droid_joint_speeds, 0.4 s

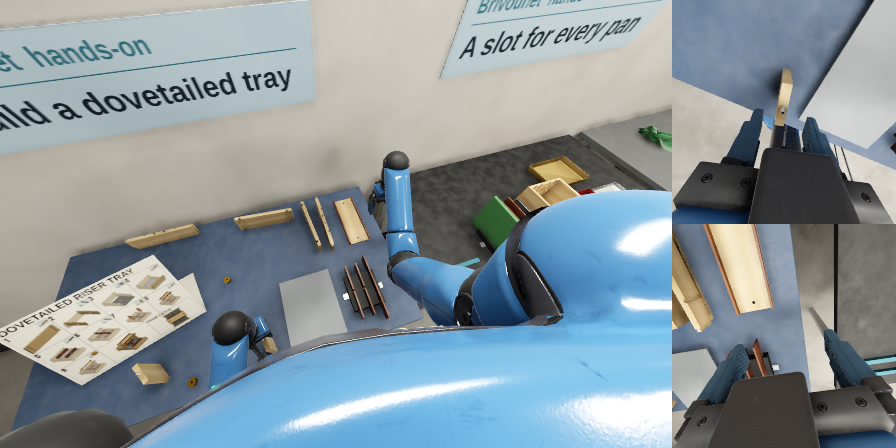R joints 17 23 91 0 -113 -17, 539 -357 236, 0 0 -100, 0 -100 0, 94. L joints -13 -31 133 0 -102 29, 239 179 164, 0 0 -100, 26 -96 0, 50. Torso joints 845. Base. Camera 97 -22 937, 51 -17 -84, -31 -95 0

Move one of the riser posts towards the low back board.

[0.00, 0.00, -0.01, 0.00, 0.00, 0.00, 0.00, 0.03, 0.01, -0.37, 0.00, 0.37, -0.03, 0.47, 0.000, 0.000, 0.000, 0.000]
